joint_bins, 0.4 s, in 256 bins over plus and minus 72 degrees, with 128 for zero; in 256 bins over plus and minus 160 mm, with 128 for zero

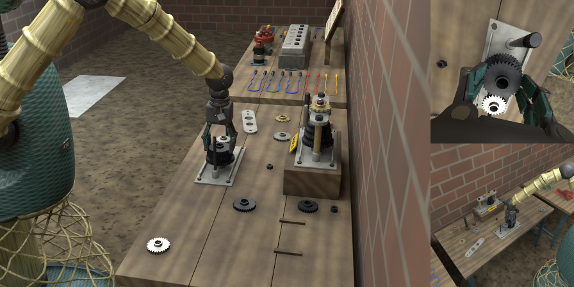R joints 142 -11 36 98 -18 -47 -42, 654 174 88, -2 1 -100, -100 -1 2, 69. Torso joints 500. Base. Camera 971 -1181 784, -21 87 -44, 97 23 -3

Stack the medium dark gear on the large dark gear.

128 128 128 128 128 128 128 187 128 128 128 128
